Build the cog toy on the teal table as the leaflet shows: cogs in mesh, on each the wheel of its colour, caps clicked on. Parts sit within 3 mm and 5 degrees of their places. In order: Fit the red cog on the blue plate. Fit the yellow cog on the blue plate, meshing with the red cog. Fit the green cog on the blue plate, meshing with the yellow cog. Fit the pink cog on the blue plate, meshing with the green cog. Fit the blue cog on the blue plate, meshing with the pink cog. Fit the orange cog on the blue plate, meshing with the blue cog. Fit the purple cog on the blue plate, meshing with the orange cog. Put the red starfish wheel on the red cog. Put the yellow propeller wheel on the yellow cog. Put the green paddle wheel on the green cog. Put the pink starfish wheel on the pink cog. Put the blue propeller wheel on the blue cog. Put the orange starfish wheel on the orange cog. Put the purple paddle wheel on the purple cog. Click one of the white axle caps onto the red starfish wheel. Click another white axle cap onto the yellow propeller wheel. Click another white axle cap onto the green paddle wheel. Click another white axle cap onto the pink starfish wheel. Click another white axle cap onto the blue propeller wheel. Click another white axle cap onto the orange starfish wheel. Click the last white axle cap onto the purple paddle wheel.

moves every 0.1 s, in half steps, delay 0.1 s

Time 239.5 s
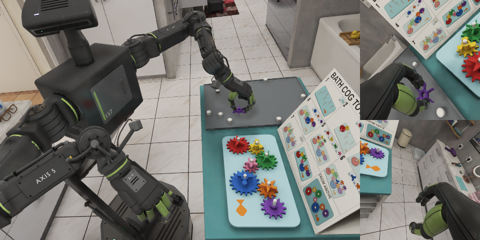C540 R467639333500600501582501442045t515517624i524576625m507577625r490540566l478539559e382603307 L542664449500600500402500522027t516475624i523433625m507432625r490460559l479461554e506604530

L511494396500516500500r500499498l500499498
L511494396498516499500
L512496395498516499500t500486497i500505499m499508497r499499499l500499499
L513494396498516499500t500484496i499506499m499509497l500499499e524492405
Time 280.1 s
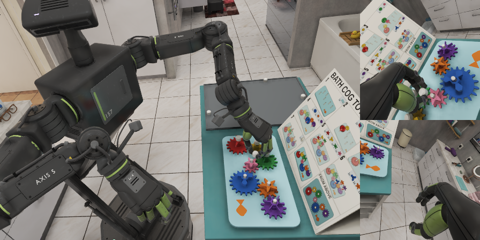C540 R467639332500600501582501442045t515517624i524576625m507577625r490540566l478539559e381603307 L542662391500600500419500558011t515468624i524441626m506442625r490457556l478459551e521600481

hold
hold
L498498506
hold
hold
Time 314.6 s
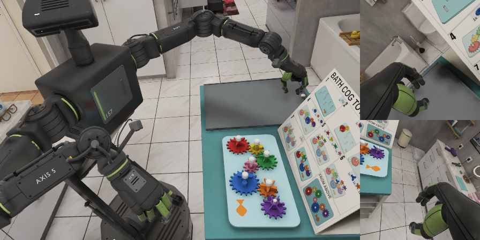C540 R467639333500600501582501442045t515517624i524576625m507577625r490540566l478539559e381603307 L596658466499600500402499519028t515475624i523432625m506432625r490460566l479461560e513600518

L571532569501482498500
L559546554501484498500
L541556535500490497500
L521552519501494498500
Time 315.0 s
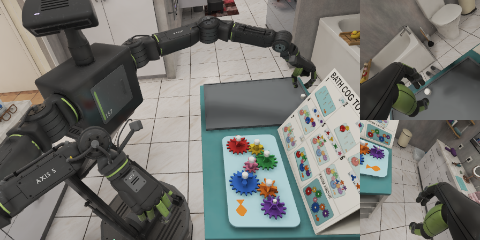C540 R467639333500600501582501442045t515517624i524576625m507577625r490540566l478539559e381603307 L611665481499600500400499505028t515475624i523432625m506432625r490460566l479461560e517606510

L507536508
L500518500
L497506500500500497500
hold
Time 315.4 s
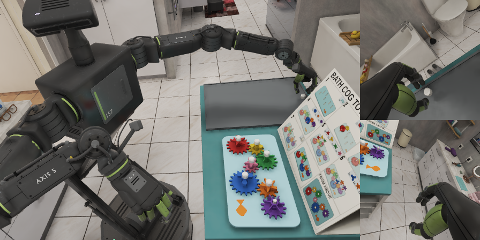C540 R467639333500600501582501442045t515517624i524576625m507577625r490540566l478539559e381603307 L614674484499600500400499502028t515475624i523432625m506432625r490460566l479461560e518611505

hold
hold
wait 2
L495496496
hold
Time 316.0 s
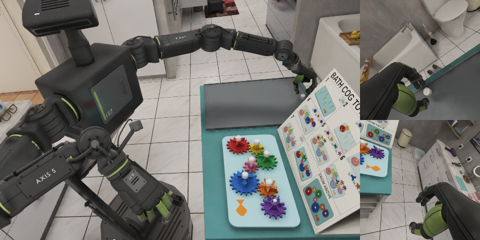C540 R467639332500600501582501442045t515517624i524576625m507577625r490540566l478539559e381603307 L614674483500600500400500502028t515475624i523432625m506432625r490460566l479461560e518611506

hold
hold
L498510499t500498500m500501500
L497522498t501487497i500506499m500506498r500500498l500500498
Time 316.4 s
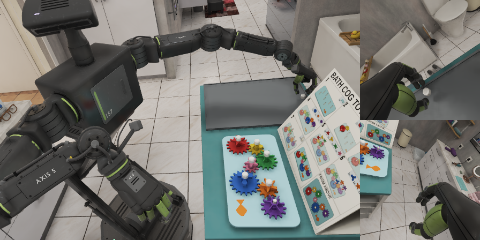C540 R467639333500600501582501442045t515517624i524576625m507577625r490540566l478539559e381603307 L614674483500600500400500502028t515475624i523432625m506432625r490460566l479461560e518611506

L497520498t501496500i500502500m500502500r500500499l500499500
L497508500t502486496i499508498m500508497r500500498l500499498
L497502500t500500501i500501500m500501500r500500501l500500501
Lt501489497i499506499m500506498r500500498l500500499
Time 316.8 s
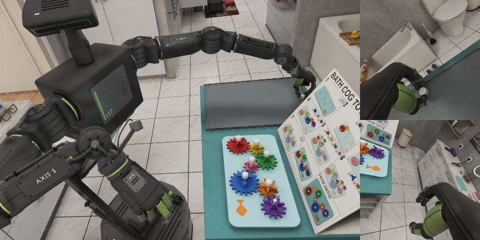C540 R467639332500600501582501442045t515517624i524576625m507577625r490540566l478539559e381603307 L614678483500600500400500502015t516466623i523436624m506436624r490460565l479460559e518613505

Lt500493498i500504499m500504499r500500497l500500498
Lt500494498i500504499l501500497
Lt500496499r500500497l501499498
Lt500492498i499505499m499505499r500500497l501499498
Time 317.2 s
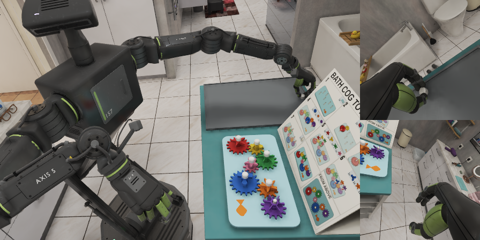C540 R467639332500600501582501442045t515517624i524576625m507577625r490540566l478539559e381603307 L614678483500600500400500502012t516465622i524438624m506438624r491460562l479461556e518613505

L497500500l500500498
Lt500490497i499505499m500506499r500500497l500500498
Li499506499m500506498l500500498
Lt501490497r499499498l500499498
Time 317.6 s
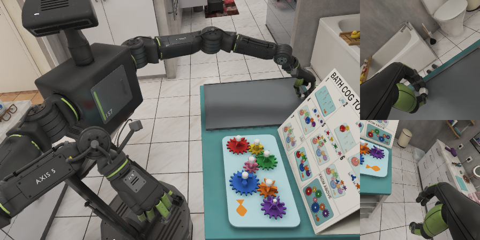C540 R467639332500600501582501442045t515517624i524576625m507577625r490540566l478539559e381603307 L614678483500600500400500502011t516464623i523438625m506439625r491460559l479460554e518613505

L497500500i499507498l500499498
L497492500
L494482498m500506498r500499499l500499499
L477470487500502500500t500489496m500506498
Re500498500 L457464474500506500500t500495499i500502500m500504499r500499499e488462541
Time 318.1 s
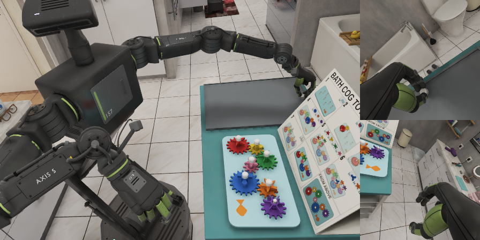C540 R467639332500600501582501442045t515517624i524576625m507577625r490540566l478539559e381603307 L614676482500600500400500502005t516461622i523441624m506441624r490459557l478459551e518612505

L438466456500510500500t500501501m500501500r500499500
L423472442500512500500t500501501i500501500l500501501
L417478434500514500500t499508503i501497501m500497502r500502510l501503508
L419482428499514502500t500501501i500499500m500500501r500502508l501502507
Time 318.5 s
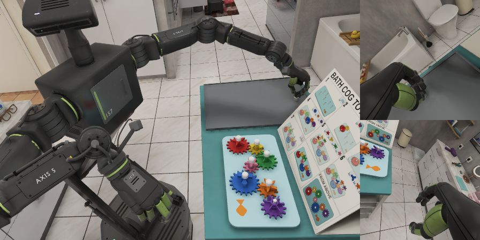C540 R467639333500600501582501442045t515517624i524576625m507577625r490540566l478539559e381603307 L602670473500600500400500509000t516457621i523444624m506445623r490458557l478458551e514605516

L431488435499514502500t499504502i500498501m500498501r500501507l501501506e497488508
L461494462t500496499i500502500m500502499r500499500l500500501e501490498
L487496490t499505502i501500501m501498501r500500501l500500501
hold
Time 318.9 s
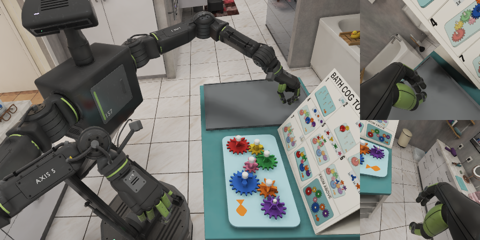C540 R467639332500600501582501442045t515517624i524576625m507577625r490540566l478539559e381603307 L589668461501600500402501518002t515460623i523442625m506443624r490459565l479461559e512602519

hold
L499496502t500503501i500497501
Lt500512502i499486503m499506494
Lt500527502i497471503m498517476
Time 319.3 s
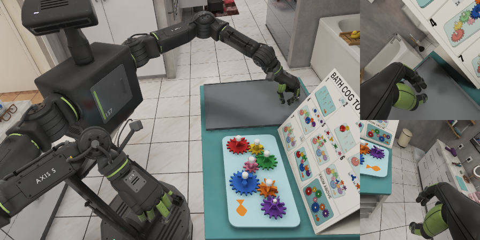C540 R467639333500600501582501442045t515517624i524576625m507577625r490540566l478539559e381603307 L589668461500600500402500518008t515465625i524441626m507442625r490460566l479461559e512602519

Lt500539499i495465500m499516459
Lt501533497i496470496m500506460
Lt501521496i495481495m501499477
Lt500510498i495490497
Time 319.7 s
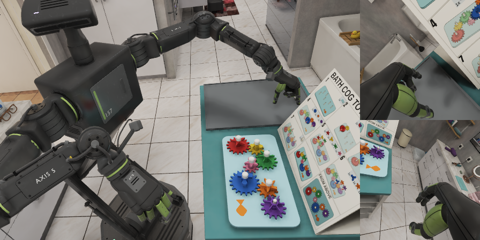C540 R467639332500600501582501442045t515517624i524576625m507577625r490540566l478539559e381603307 L589667461500600500402500518055t515502626i520404627m505459584r490460566l479461559e512602519

Lt500505499i497495498m501499497
hold
Lt500495501i499510501
L500498503497498498500t500489501i500514502
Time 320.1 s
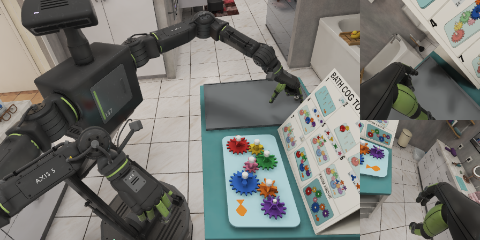C540 R467639332500600501582501442045t515517624i524576625m507577625r490540566l478539559e381603307 L589667461500600500402500518071t515512623i515394624m506457575r490460566l479461559e512602519

L504500508494496498500t500485501i500515501
L510500516488494499500t500487500i500513500
L515502522480492499500t500488500i500512500
L520504529473490499500t500487500i500512500
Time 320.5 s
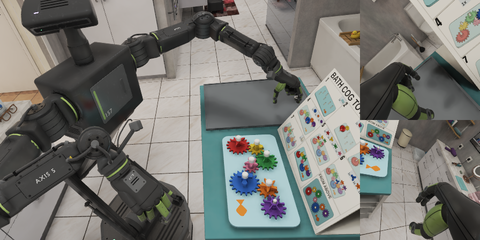C540 R467639332500600501582501442045t515517624i524576625m507577625r490540566l478539559e381603307 L590668462501600495401502515047t515497624i515413625m506457574r490460566l479461559e512603521

L524504534470488499500t500488500i500512500
L526504538467488500500t500489500i500505500
L527506540467486500500t500492500i500505500
L527506537466486501500t500499499i500505499m500500499
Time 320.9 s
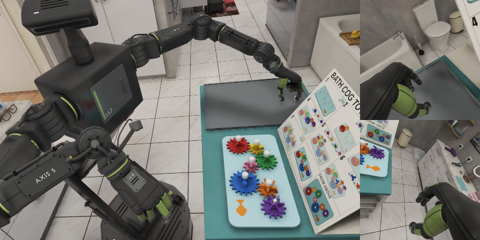C540 R467639333500600501582501442045t515517624i524576625m507577625r490540566l478539559e381603307 L596669468503597474400504506026t515482624i515426625m506457574r490460566l479461559e509607526

L528506535466486501500t500498500i500503500m499500500
L527506537468486502500t500497499i500504499
L527506537468488502500t501490499i501509499m500500498r500500498l500500498
L524504531473490502500t500499500i500502500m501500500r500500501l500501500
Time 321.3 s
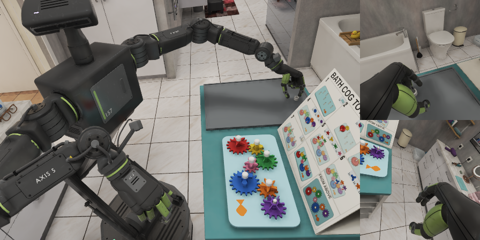C540 R467639333500600501582501442045t515517624i524576625m507577625r490540566l478539559e381603307 L602671475505587452400503495020t515478624i515430625m506457574r490460566l479461559e507612528

L517504524478492503500i500496501m500500501r500500501l500500501
L510502516483494502500i499494501
L505500509490496500500
hold
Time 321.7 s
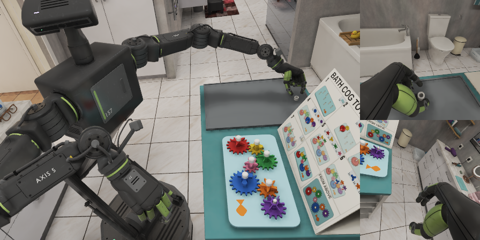C540 R467639333500600501582501442045t515517624i524576625m507577625r490540566l478539559e381603307 L607672481508578437401500488018t515477624i516430625m506457574r490460566l478461560e507617527

hold
hold
hold
L497508500
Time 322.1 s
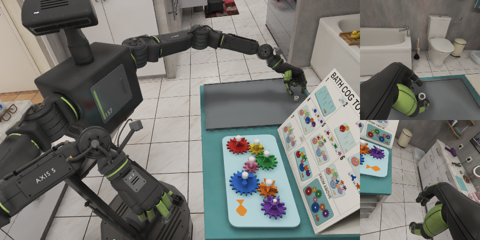C540 R467639333500600501582501442045t515517624i524576625m507577625r490540566l478539559e381603307 L607672481508577436401500488019t515477624i515429626m506457574r490460566l478461560e507618527

L497520500500502503500
L498526499
L498524499500500500500
L497520500
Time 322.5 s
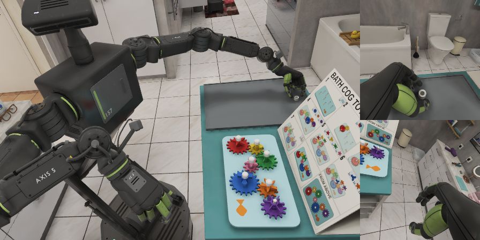C540 R467639333500600501582501442045t515517624i524576625m507577625r490540566l478539559e381603307 L607676481507577436401499488019t515477624i515429626m506457574r490460566l478461560e508620526

L497516500
hold
hold
hold
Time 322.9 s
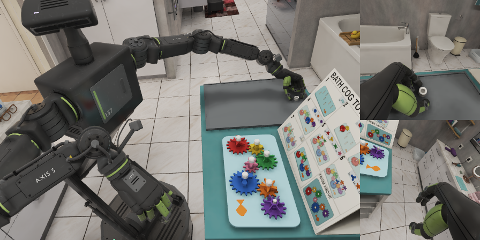C540 R467639333500600501582501442045t515517624i524576625m507577625r490540566l478539559e381603307 L607679481507577436401500488019t515477624i515430625m506457574r490460566l478461560e508622525

Lt500494500i500505500
Lt500490500
Lt500496500i500506500
Lt500497500i500506500
hold
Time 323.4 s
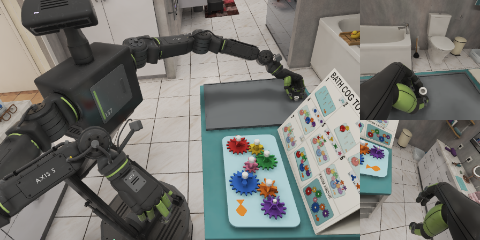C540 R467639333500600501582501442045t515517624i524576625m507577625r490540566l478539559e381603307 L607679481508577436401500488010t516470624i516434626m506457574r490460566l478461560e508623525

Lt500493498i501508497m500500499r500500499l500500499
Lt501485496i502515495m500500497r500500497l501500497
L497500500t501483495i502516494
Lt501482494i502516494m500500497r500500497l501499497
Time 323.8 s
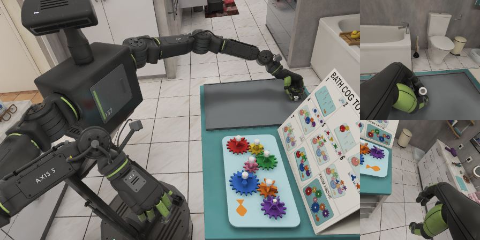C540 R467639333500600501582501442045t515517624i524576625m507577625r490540566l478539559e381603307 L607679481507577436401499488004t516467624i516439625m506457572r490460564l479461558e508623525

Lt501482494i503517494m500500497r500500497l501500497
Lm500500497r500500497l500500498
L498494499503500500500m500500497r500500497l500500498
L498488499507500501500m500500497r500500497l500500498e503478500
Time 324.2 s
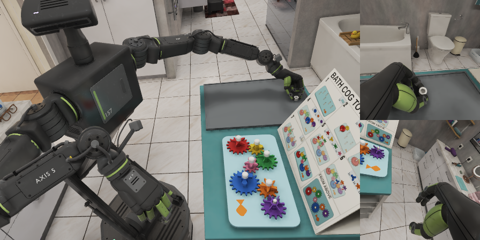C540 R467639333500600501582501442045t515517624i524576625m507577625r490540566l478539559e381603307 L607679481507577436401499488004t516467624i517440625m506457569r490460561l479460555e508623525

L498478499514500501500t500485495i501514495m500500497l500499498
L497472498522500502500t501491497i500508497m500500497r500499497l500499498
L494474498527500501500t502494498i500506498m500500497l500499498
L492478501533502500500m500499498
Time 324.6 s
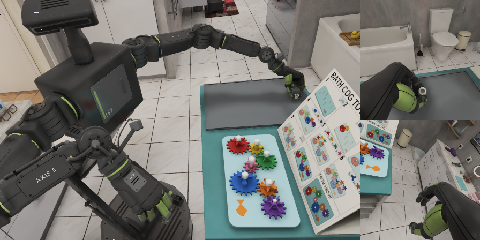C540 R467639333500600501582501442045t515517624i524576625m507577625r490540566l478539559e381603307 L607676481506584446401499488004t515467624i516439625m506456565r490459557l479459552e509616525

L492482504537502499500m500499498r499499499l500499499
L492488504538502500500m500499499
L491490505537502501500
L489492507536504500500r500498499
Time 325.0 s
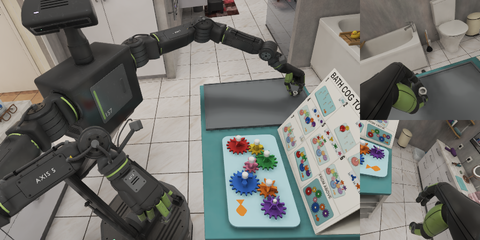C540 R467639333500600501582501442045t515517624i524576625m507577625r490540566l478539559e381603307 L605674483505595471401502490005t516467624i516439625m506455563r490458556l478458551e510608523

L488494506537504499500
L488496506538504500500e509476479
L491496505537502501500
L491496505537502501500
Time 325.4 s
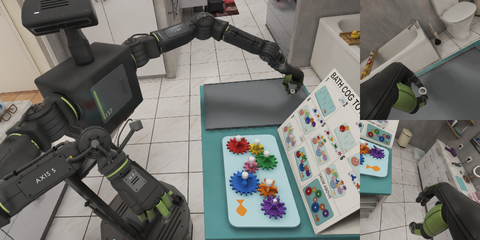C540 R467639333500600501582501442045t515517624i524576625m507577625r490540566l478539559e381603307 L603673485504600498400504493005t516467624i516439625m506455563r490457555l478458551e512604521

L488498506537504501500
L488498506537504501500e508502481
L488498506537502501500
L489500507537502501500
